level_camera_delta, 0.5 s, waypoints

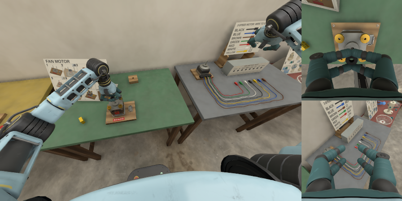R 518 206 492, 58 57 58, 71 0 -71, 28, tips 18 -22 131, 19 22 131, -19 22 131, -19 -23 131. L -226 479 373, 0 100 0, 99 0 17, 0, tips 19 5 109, 19 -6 109, -19 -6 108, -19 6 108. Base. Camera 1445, 0 79 61, 100 0 0

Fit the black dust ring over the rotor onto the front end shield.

R500500500500500500499t500500500i500500500m500500500r500501500 L500509500501499501500t500497498i500505496m500504497r500496497 B500500500
